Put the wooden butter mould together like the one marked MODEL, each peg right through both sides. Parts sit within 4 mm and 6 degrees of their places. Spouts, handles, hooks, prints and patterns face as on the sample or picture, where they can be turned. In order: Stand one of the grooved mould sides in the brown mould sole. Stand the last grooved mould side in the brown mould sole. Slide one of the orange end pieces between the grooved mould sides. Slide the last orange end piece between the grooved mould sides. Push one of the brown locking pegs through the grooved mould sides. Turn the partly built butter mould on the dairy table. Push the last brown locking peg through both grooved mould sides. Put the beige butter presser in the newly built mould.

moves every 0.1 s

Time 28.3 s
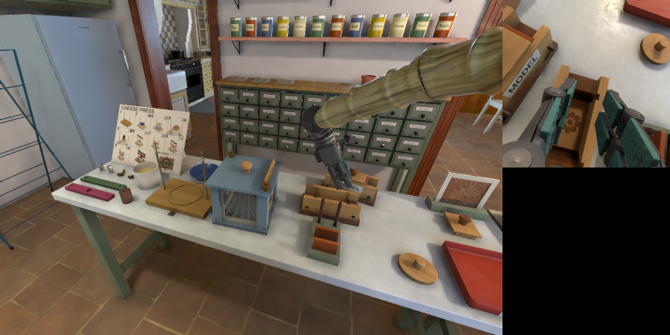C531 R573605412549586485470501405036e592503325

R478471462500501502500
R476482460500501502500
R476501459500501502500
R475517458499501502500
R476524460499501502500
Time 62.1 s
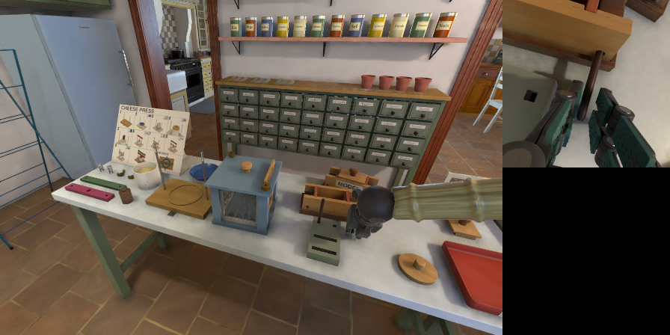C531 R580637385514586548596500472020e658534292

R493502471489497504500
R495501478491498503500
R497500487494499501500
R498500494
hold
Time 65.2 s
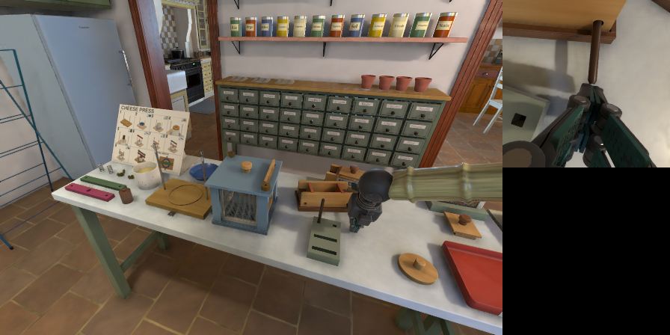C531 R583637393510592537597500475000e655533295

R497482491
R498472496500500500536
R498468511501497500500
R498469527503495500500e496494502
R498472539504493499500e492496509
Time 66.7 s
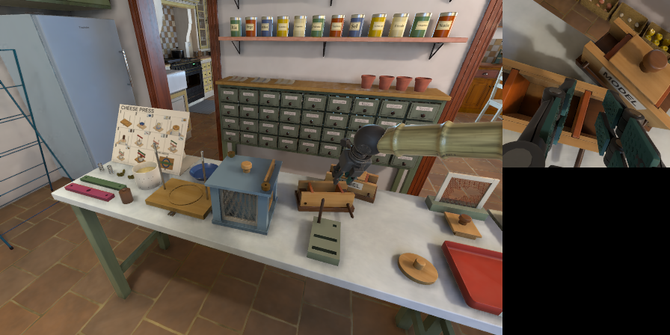C531 R580613429500586552600500500036e646530305

hold
R499503500
R500506500
R500512500
R501516500500500500491
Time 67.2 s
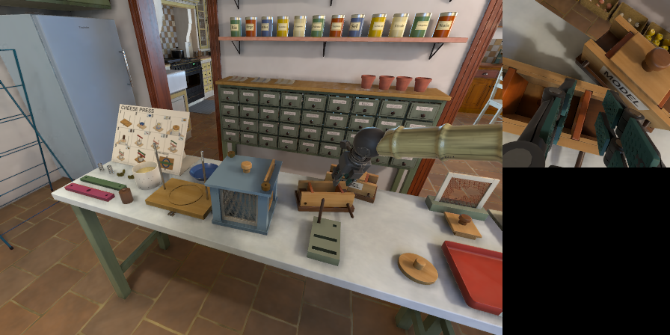C531 R580616430500586552600500500036e646531306

R500517499
R500515499500500500490
R499512500
R499508500
R499504500
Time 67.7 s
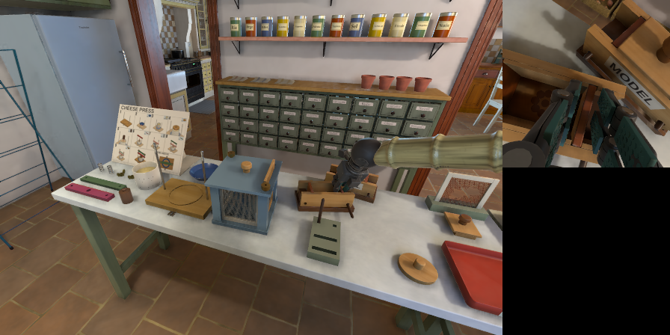C531 R580624430500586552600500500024e646534308

R500501499
hold
R500500500500500500476
hold
hold
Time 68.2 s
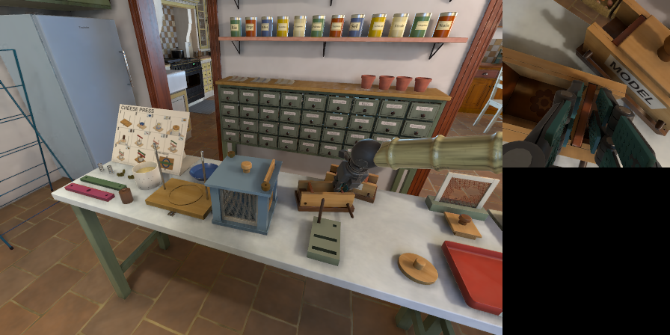C531 R580624430500586552600500500010e646534308

hold
hold
hold
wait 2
R503499497500502500500
R507498494500503500500
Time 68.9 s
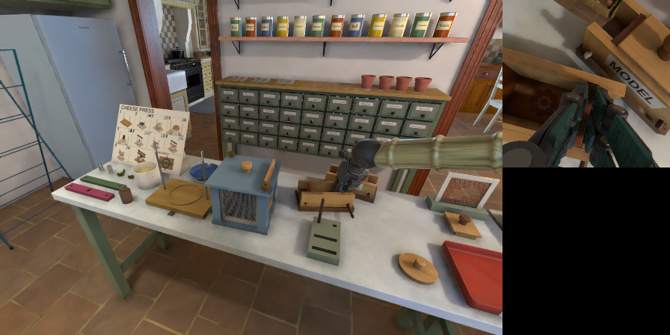C531 R581624429500586552600500500009e647534307

R512499490500505499500
R515499487500507499500
R516499486500507500500
R517499486499507500500
R518500486499508500500
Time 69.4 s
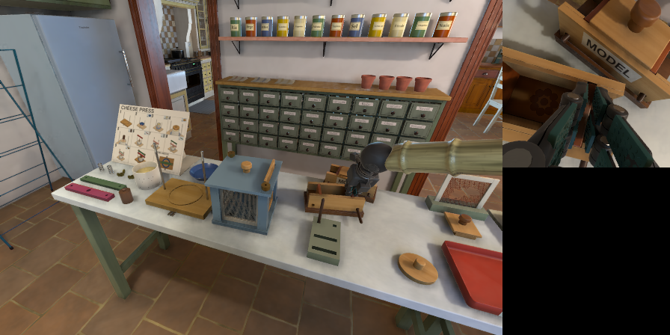C531 R589624423506586551599500487009e651533301

R517500486500508500500e510502488
R516500485500508500500e511503487
R516499486500507500500
R517499486500507499500
R516499486499508499500
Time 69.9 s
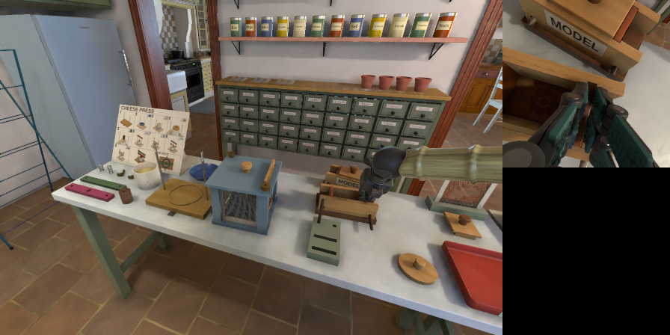C531 R598624416513585550597501475009e656534294

R516500486499507500500
R517500486500505500500
R517500489500501500500
R516499492500496500500
R515499495500490500500
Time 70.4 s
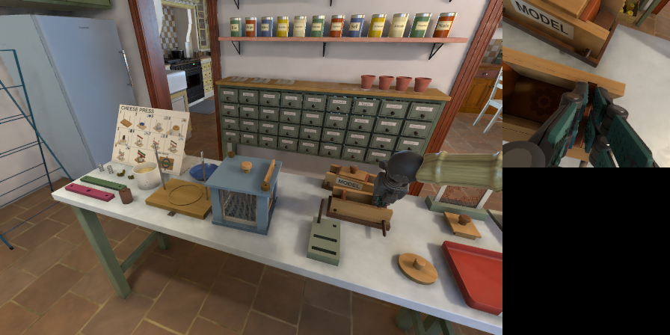C531 R608624409516586549595500469009e662535286

R516500496500486500500
R518500496500483500500
R518500497500482500500
R518500497500482500500
R517499497500481500500
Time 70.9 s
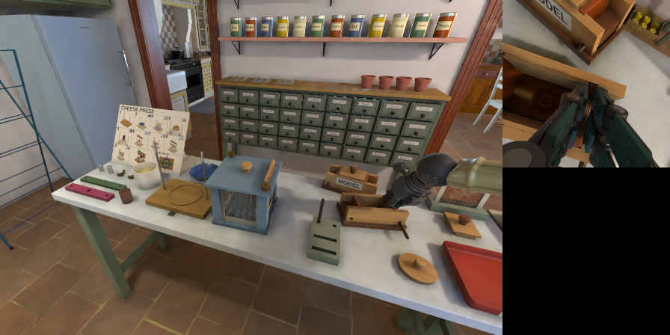C531 R618624407500586551600501499009e671543274

R514499496500481500500
R511499495500482500500
R501500493500481499500
R492500491501481500500
R486499489500482500500
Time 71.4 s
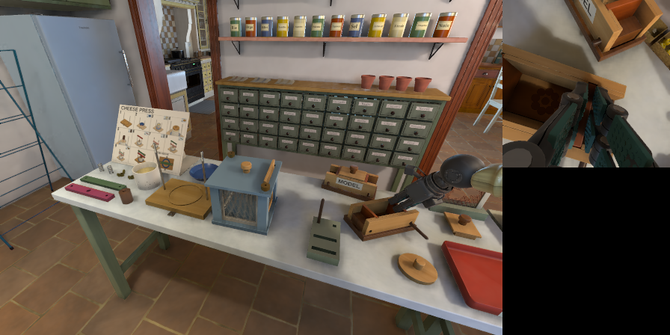C531 R622624405484586549595500531009e675550267

R485499488500482500500
R484499488500481500500
R484499488500481500500
R483500488500482500500
R483500488500482500500
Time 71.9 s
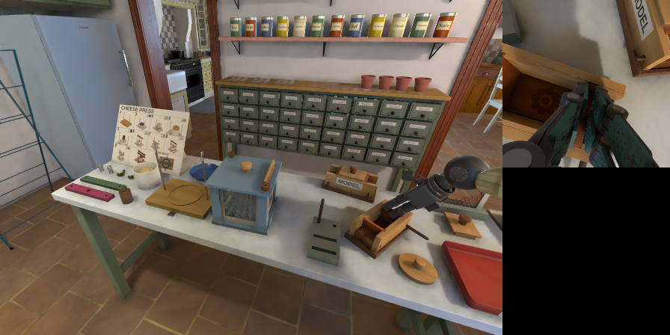C531 R614624398468586541579500562009e677554265

R482499489500485501500
R481499489500487501500
R479500490500489500500
R479499491500490500500
R479499491500491500500
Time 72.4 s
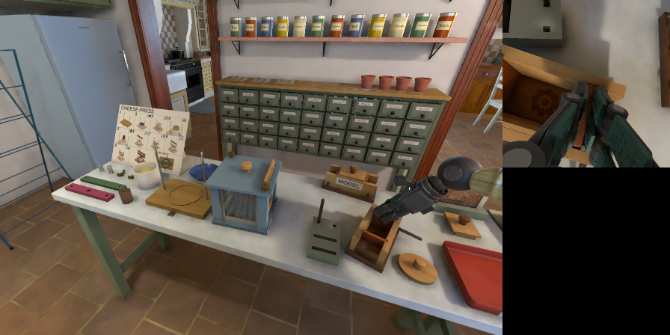C531 R603624391458586530559500581009e677555266

R480499491500491500500
R479500490500491500500
R479500490500491500500
R479499491500491500500
R479499491500491500500
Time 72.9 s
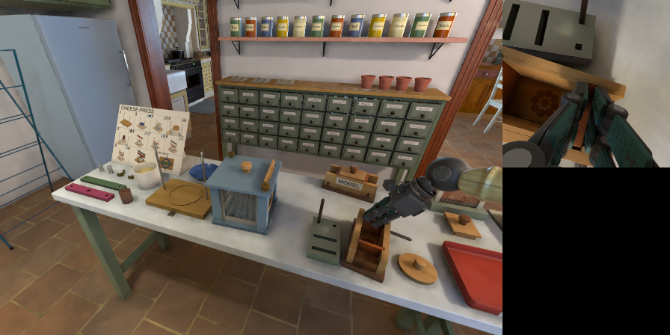C531 R592624386454586523544500590009e676554269

R480499491500491500500
R481499491500491501500
R485499492499493501500
R489500494499496500500
R494500497500498500500
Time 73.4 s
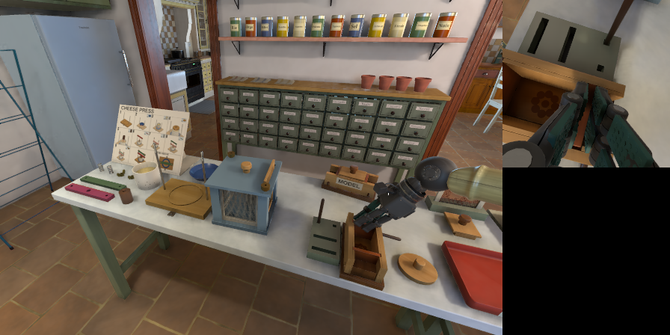C531 R583624382451586516532500595009e674554272

hold
hold
R499499500500500500516
hold
hold
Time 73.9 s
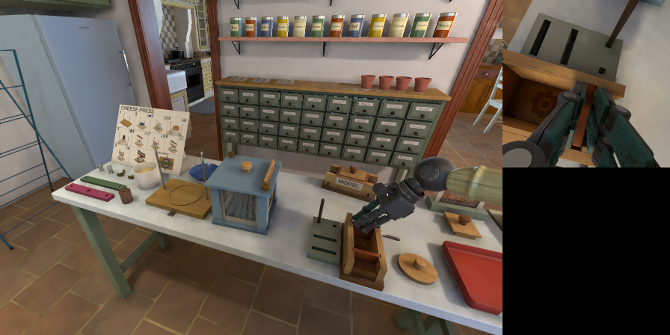C531 R582624381451586516531500595023e674554272

hold
hold
R500495500
R500489500
R504481499500500499500
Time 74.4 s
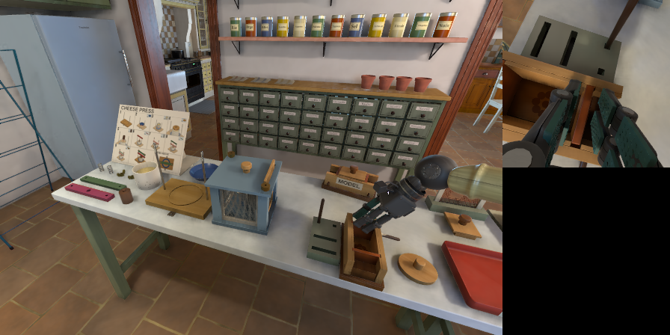C531 R583622381451586516531500595025e674553272

R511477498499500498492
R527485495499500497500
R543497491498500496489
R552504490498500495500
R553505490498500494496
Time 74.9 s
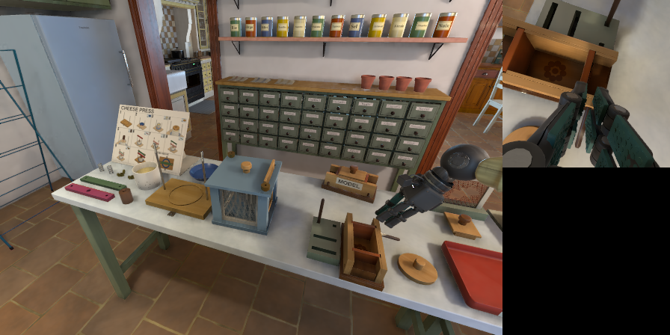C531 R600617378456589514531500595011e678555262

R549508490498500493500
R545512491498501494495
R533523493498501496500
R520531496499500497500
R508535498
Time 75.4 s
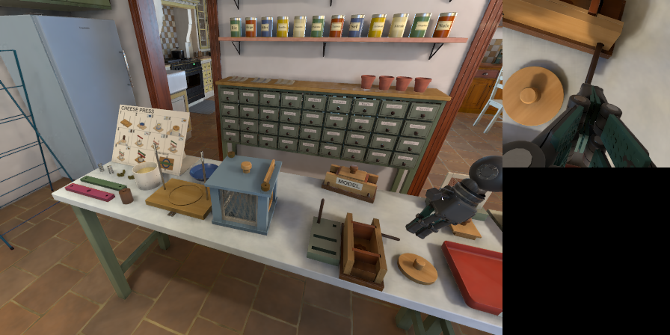C531 R620624375463592512532500595000e681561255

R501532499
R497523500
R495514501
R493505502
R492501502
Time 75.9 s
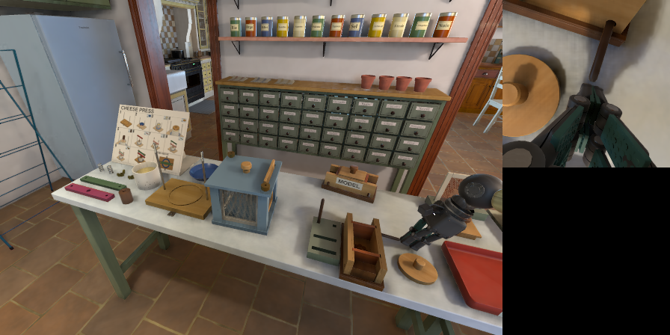C531 R620638375464593512532500595000e681562257

R491499503
R491499503
R491499503
R491499503
R492499503
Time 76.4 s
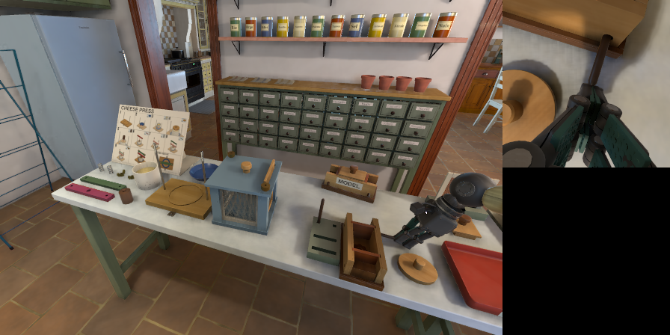C531 R615638377464593512532500595000e680561260

R494500502
R496500501
hold
hold
R500499500
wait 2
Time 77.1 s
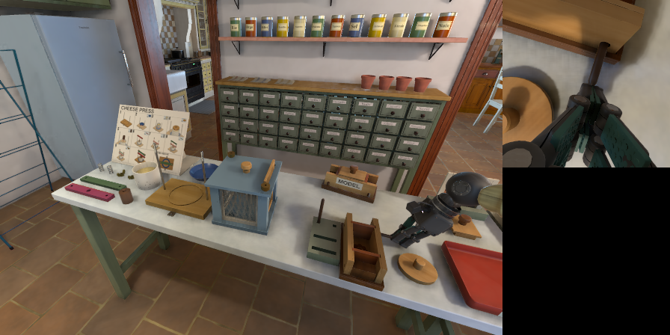C531 R614638377464593512532500595000e679560261

R497499501
R495499501
R493500502
R491500503
R491499503
